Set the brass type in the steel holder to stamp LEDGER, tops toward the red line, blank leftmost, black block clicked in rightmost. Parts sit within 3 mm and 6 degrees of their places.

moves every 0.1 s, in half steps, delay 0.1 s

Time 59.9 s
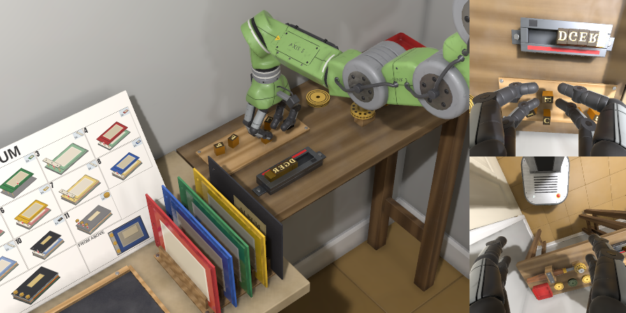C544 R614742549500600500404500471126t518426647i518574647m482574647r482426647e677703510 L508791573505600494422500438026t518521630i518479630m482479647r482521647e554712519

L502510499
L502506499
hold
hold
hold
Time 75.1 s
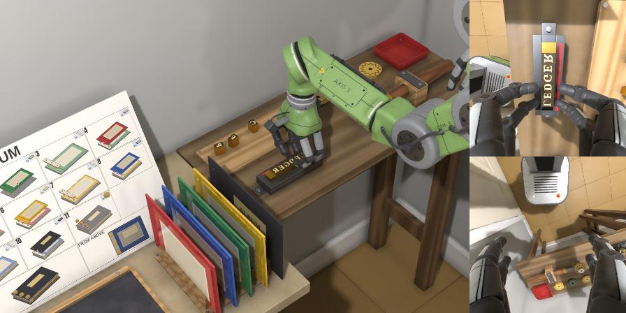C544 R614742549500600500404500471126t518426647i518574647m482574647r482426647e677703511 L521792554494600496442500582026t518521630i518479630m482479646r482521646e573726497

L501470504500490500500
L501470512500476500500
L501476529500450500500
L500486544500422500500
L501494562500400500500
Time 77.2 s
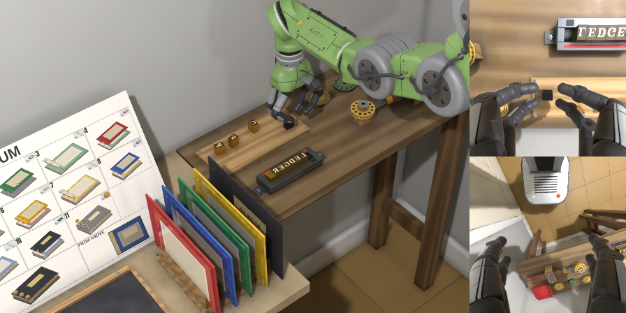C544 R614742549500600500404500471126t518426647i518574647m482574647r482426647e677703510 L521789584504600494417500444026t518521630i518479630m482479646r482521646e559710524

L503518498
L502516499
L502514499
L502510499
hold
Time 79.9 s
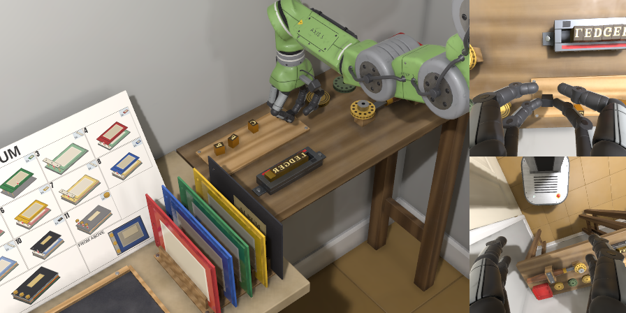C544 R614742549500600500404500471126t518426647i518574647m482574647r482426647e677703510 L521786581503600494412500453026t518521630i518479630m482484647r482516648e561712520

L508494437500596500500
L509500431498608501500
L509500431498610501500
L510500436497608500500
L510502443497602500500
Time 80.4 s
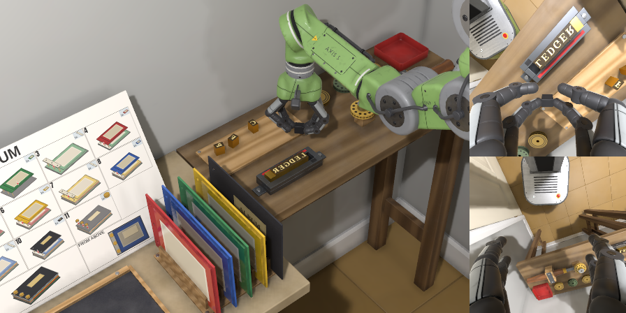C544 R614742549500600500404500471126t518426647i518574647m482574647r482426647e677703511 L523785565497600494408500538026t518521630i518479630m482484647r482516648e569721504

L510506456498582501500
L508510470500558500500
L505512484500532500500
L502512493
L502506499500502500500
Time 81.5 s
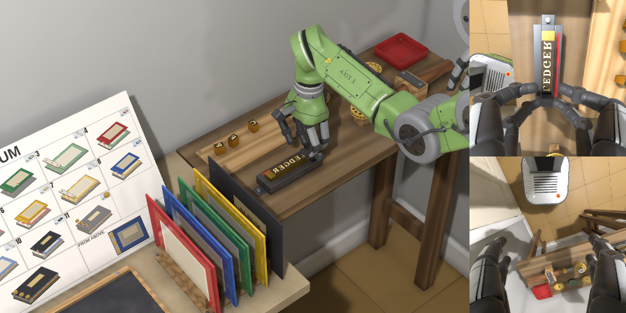C544 R614742549500600500404500471126t518426647i518574647m482574647r482426647e677703511 L524789557494600496442500582026t518521630i518479630m482484647r482516648e574724497

L498506494
hold
L499502498
L502502499
L502506499
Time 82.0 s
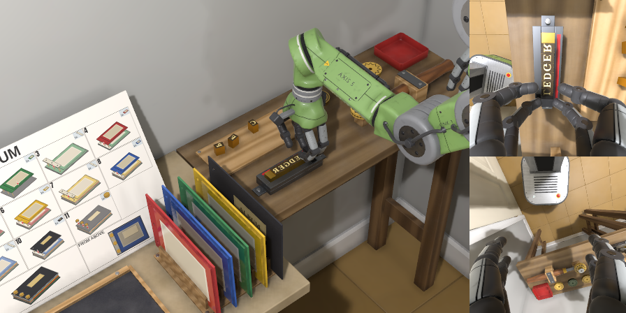C544 R614742549500600500404500471126t518426647i518574647m482574647r482426647e677703511 L524790556494600496443500582026t518521630i518479630m482484647r482516648e573725497

L502508499
L502508499
L502506499
L502504499
L502502499
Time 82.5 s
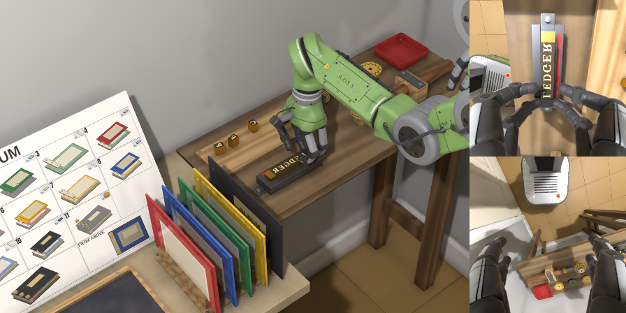C544 R614742549500600500404500471126t518426647i518574647m482574647r482426647e677703511 L524792556494600496443500582026t518521630i518479630m482484647r482516648e573725497

hold
hold
Lm500496500r500504500
Lm500493500r500507500
Lm500491500r500510500
hold
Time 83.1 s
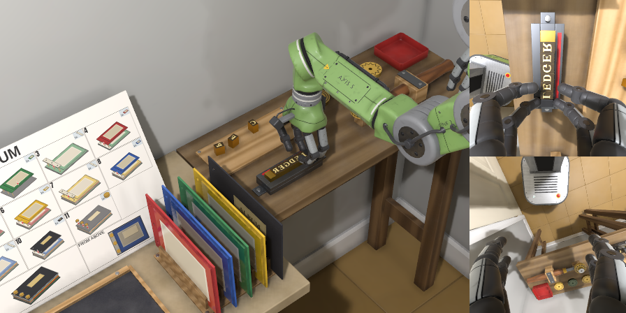C544 R614742549500600500404500471126t518426647i518574647m482574647r482426647e677703511 L524792556494600496443500582026t518521630i518479630m482478647r482521647e573725497

Lm500501500r500502500
Lm500504500r500496501
Lr500495500
Lr500493499
Lr500490498
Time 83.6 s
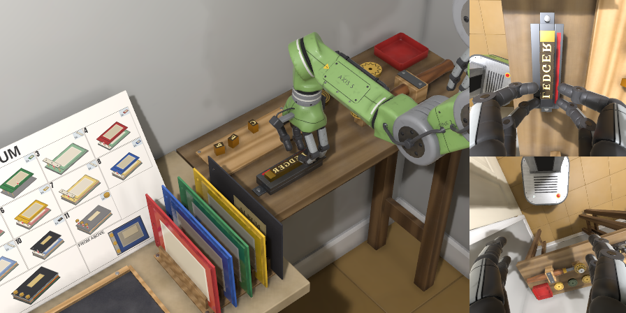C544 R614742549500600500404500471126t518426647i518574647m482574647r482426647e677703511 L524792557494600496443500582026t518521630i518479630m482479647r482523648e573725497

Lr500488496
Lr500486495
Lr500499499
Lm500499499r500507500
Lm500499498r500509500
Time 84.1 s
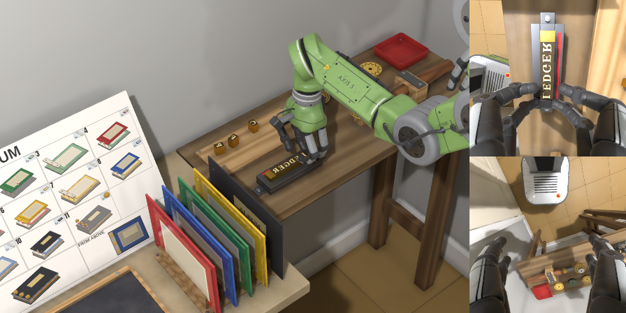C544 R614742549500600500404500471126t518426647i518574647m482574647r482426647e677703511 L524792556494600496443500582026t518521630i518479630m482479647r482516646e573725497

Lr500509499
Lm500499500r500504501
Lm500500501r500500501
hold
hold
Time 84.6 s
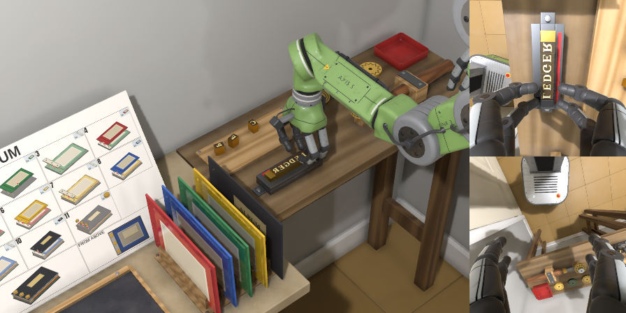C544 R614742549500600500404500471126t518426647i518574647m482574647r482426647e677703511 L524792556494600496443500582026t518521630i518479630m482478647r482523646e573725497

hold
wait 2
L503492498500498500500
L504486499500496500500
L505482496
L507484492
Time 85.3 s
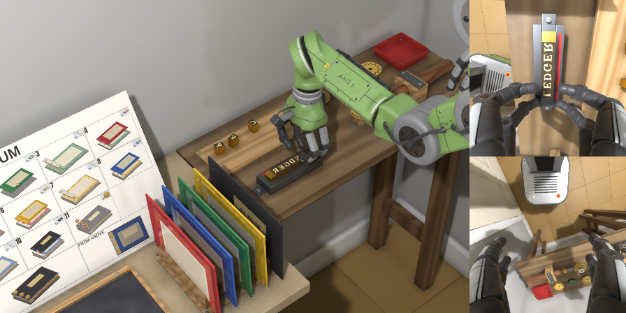C544 R614742549500600500404500471126t518426647i518574647m482574647r482426647e677703511 L524790556494600496441500581026t518521630i518479630m482479647r482522646e574725497

L512488486
L514492482
L515498479
L513502483
L509510488
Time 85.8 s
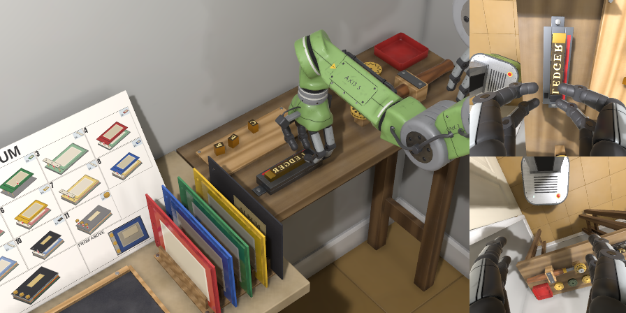C544 R614742549500600500404500471126t518426647i518574647m482574647r482426647e677703511 L527789552494600496441500581026t518521630i518479630m482479647r482522646e577725493

L504512495
L502514499
L500516497r500500502
L502516496r500501503
L502516493r500500503
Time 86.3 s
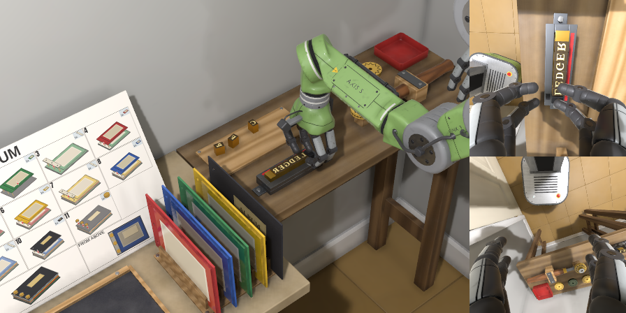C544 R614742549500600500404500471126t518426647i518574647m482574647r482426647e677703511 L527790553494600497441499581026t518521630i518479630m482479647r482518644e577726493

Lr500502503
L504514492r500503503
L504508492r500505503
L504500492r500507503
L502496496r500508503
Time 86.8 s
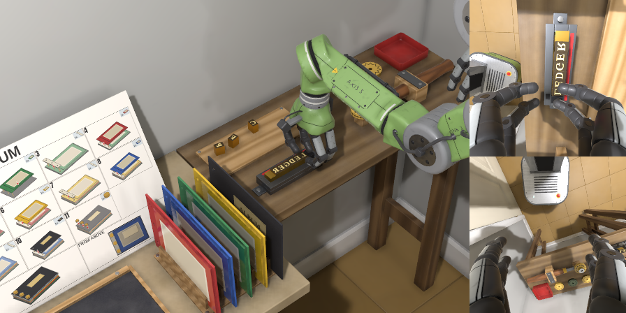C544 R614742549500600500404500471126t518426647i518574647m482574647r482426647e676703511 L527790552494600497441499581026t518521630i518479630m482479647r482519646e577726493

L498492501r500509503
L493494510r500508503
L487496517r500505502
L487500519r500497499
L491502514r500494498
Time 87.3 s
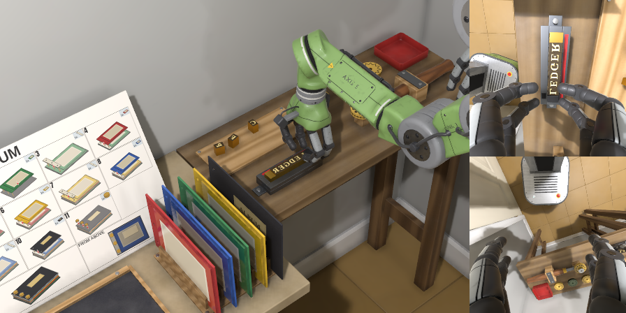C544 R614742549500600500404500471126t518426647i518574647m482574647r482426647e676703511 L525789555495600496441500581026t518521630i518479630m482479647r482527649e574725496

L495508506
L498512501
L502512499
L503506498
L502502499
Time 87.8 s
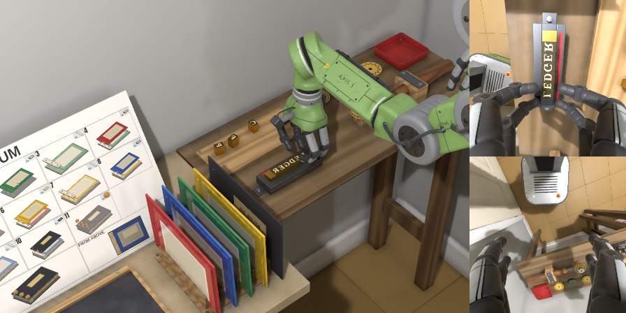C544 R614742549500600500404500471126t518426647i518574647m482574647r482426647e677703511 L524792556495600496441500581026t518521630i518479630m482479647r482522647e573725497

hold
L502500499
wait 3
Lm500507500r500493500
hold
hold
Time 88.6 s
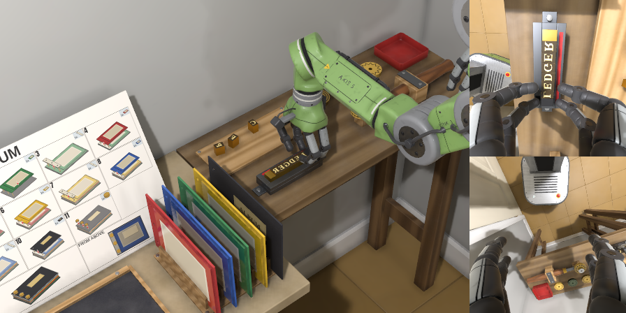C544 R614742549500600500404500471126t518426647i518574647m482574647r482426647e677703511 L524792556494600496441500581026t518521630i518479630m482481647r482519647e574725497

Lr500496499
Lm500505499r500493498
Lm500507498r500491497
Lm500509497r500489496
Lm500511496r500488496
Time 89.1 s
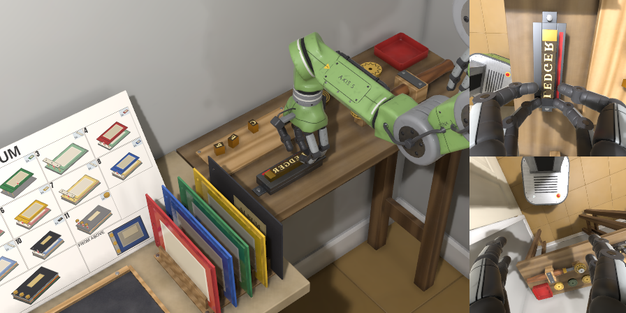C544 R614742549500600500404500471126t518426647i518574647m482574647r482426647e677703511 L524792556494600496441500581026t518521630i518479630m482483647r482516647e573725497

Lm500513495r500487495
Lm500515494r500486495
hold
hold
L502494499
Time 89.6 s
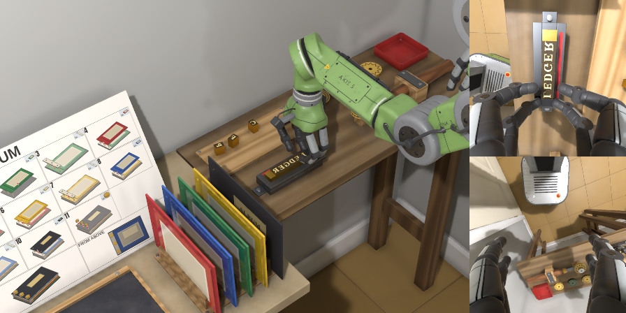C544 R614742549500600500404500471126t518426647i518574647m482574647r482426647e677703511 L524792556494600496441500581026t518521630i518479630m482484647r482516647e574725497

L502492499
L502492499
L502494499
hold
hold
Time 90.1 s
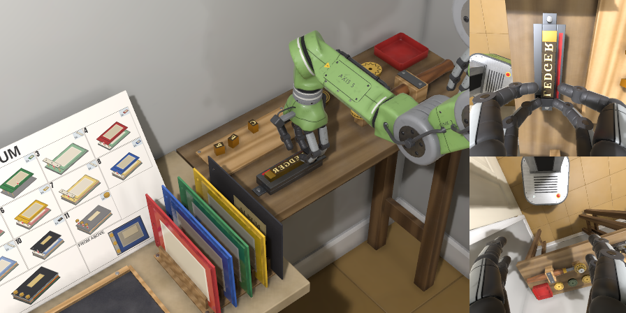C544 R614742549500600500404500471126t518426647i518574647m482574647r482426647e677703511 L524791556494600496441500581026t518521630i518479630m482484647r482516647e574725497

L502498499
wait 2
L502494499
L502490499
L502486499
L503484498
L502484499
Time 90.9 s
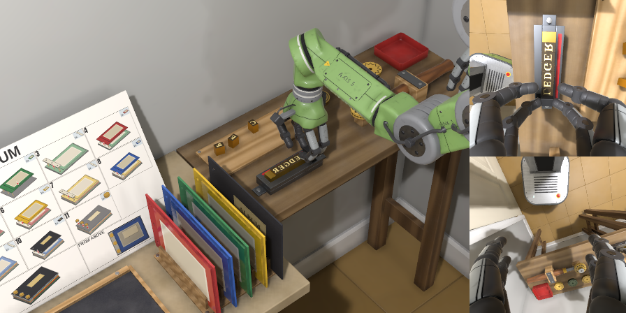C544 R614742549500600500404500471126t518426647i518574647m482574647r482426647e677703511 L524789556494600496441500581026t518521630i518479630m482484647r482516647e574724497

L502486499
hold
hold
hold
L500504500
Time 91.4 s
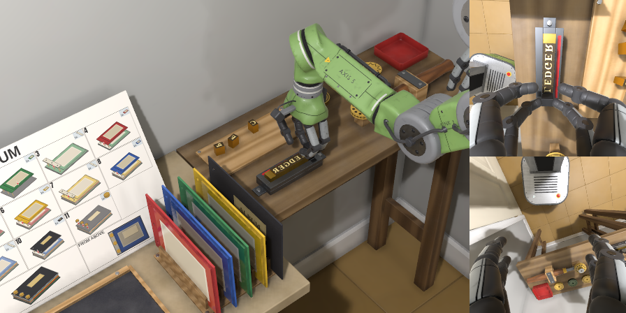C544 R614742549500600500404500471126t518426647i518574647m482574647r482426647e677703511 L524787556494600496441500581026t518521630i518479630m482484647r482516647e574724497

L501510502
L500510500
L499506498
L499502496
L499502496
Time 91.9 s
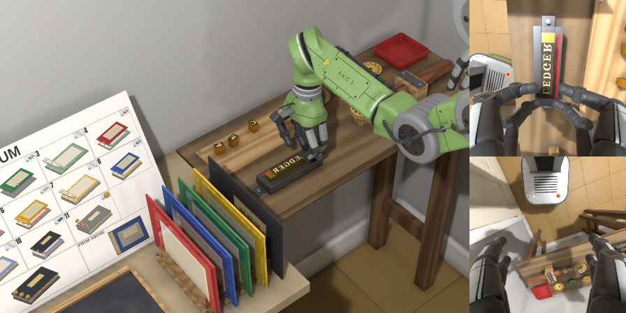C544 R614742549500600500404500471126t518426647i518574647m482574647r482426647e677703511 L524789557494600496441500581026t518521630i518479630m482484647r482516647e573724497

L500504497
L502506499
L502508499
L502508499
L502508499m500502500r500499500
